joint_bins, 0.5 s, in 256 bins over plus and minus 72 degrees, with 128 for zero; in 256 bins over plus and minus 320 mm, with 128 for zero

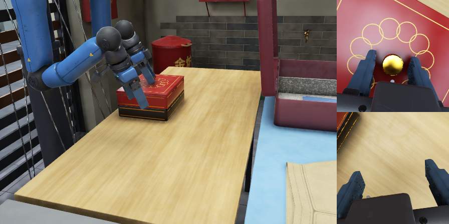R joints 3 -10 133 17 -110 -43, 394 -174 145, 23 26 -94, 73 -68 -1, 94. L joints -42 -19 136 -23 -103 52, 335 99 132, 42 13 -90, 30 -95 0, 50. Torso joints 711. Base. Camera 835 -1091 526, -31 86 -39, 94 33 -4

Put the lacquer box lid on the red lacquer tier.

128 128 128 128 128 128 254 155 127 139 142 131 89 244 128 128 128 128
